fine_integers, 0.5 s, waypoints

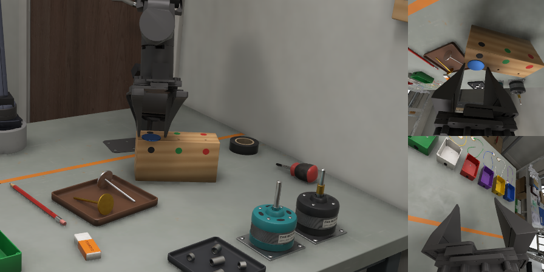R 284 -316 126, 81 2 -59, 47 -63 62, 75. L 224 223 94, 34 -11 -93, 29 96 0, 45. Camera 1277 -251 514, -82 45 -34, 45 89 9
28361,-31579,12616,22663,10853,11605,7500,22425,22311,9352,3997,27505,-796,4495

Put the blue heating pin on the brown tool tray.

28361,-31577,12616,22663,10855,11604,7500,22768,22221,9397,3966,27374,-827,3621
